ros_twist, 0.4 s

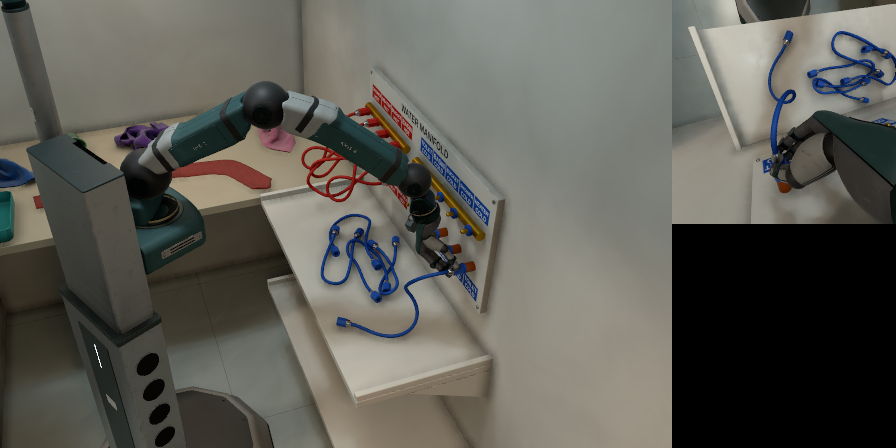R 471 -571 1008, 19 -80 -57, 11 60 -79, 15, tips 14 35 124, 22 65 128, 2 66 131. Base. Camera -600 -1247 2046, 58 56 -59, 70 -72 0

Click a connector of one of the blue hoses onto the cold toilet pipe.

twist: {linear: {x: -0.026, y: 0.041, z: 0.015}, angular: {x: 0.01, y: -0.04, z: -0.05}}
gripper: {position: 0.041}
thumb: {thumb_x: 0.001, thumb_y: -0.054, thumb_z: 0.004}
index: {index_x: -0.002, index_y: 0.032, index_z: -0.004}
middle: {middle_x: 0.001, middle_y: 0.033, middle_z: -0.008}
cmd_vel: {linear: {x: 0.000, y: 0.000}, angular: {z: 0.000}}
